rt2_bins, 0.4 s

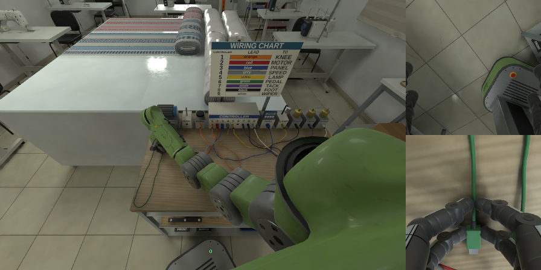R 631 -103 17, 3 -2 -100, 65 76 0, 0, tips 19 -7 148, 18 9 147, -18 14 147, -18 -15 146. L 299 500 25, 0 0 -100, 38 -93 0, 126, tips 18 74 147, 18 -74 147, -18 -74 147, -18 74 147. Base. Head -30 50. Camera 100 -37 721, 56 -32 -76, -50 -87 0

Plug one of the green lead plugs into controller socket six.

0 128 128 131 128 128 128 254 128 139 119 128 114 115 128 114 116 128 142 116 128 128 128 128 128 128 0 128 128 128 128 128 128 128 128 128 128 128 128 128 128 128 128 128
